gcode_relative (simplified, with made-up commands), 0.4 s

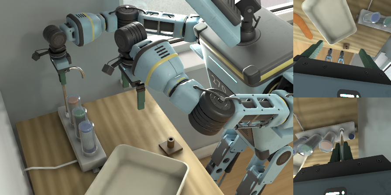R 608 -426 241, 0 -1 -100, 4 -100 1, 12. L 468 0 428, 0 0 -100, 0 -100 0, 110. Base. Camera 818 894 1201, -31 -71 -63, -91 41 -1

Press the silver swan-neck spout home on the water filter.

T1 G91 G1 X-0.1 Y0.1 Z-6.1 A-0.2 B-0.3 C0.1 S34.3
